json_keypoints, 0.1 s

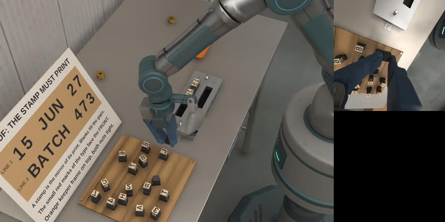R 507 127 94, -20 5 -98, -96 21 20, 17. Base. Camera 446 913 1129, 6 -65 -76, -100 -10 0
{"arm": {"points": [530.8, 121.4, 211.5, 524.7, 123.5, 90.3, 489.2, 131.4, 97.9]}, "base": [0.0, 0.0, 0.000]}

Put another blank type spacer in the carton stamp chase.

{"arm": {"points": [520.6, 60.3, 211.1, 511.1, 63.2, 90.4, 480.8, 71.4, 97.3]}, "base": [0.2, 0.1, 0.000]}
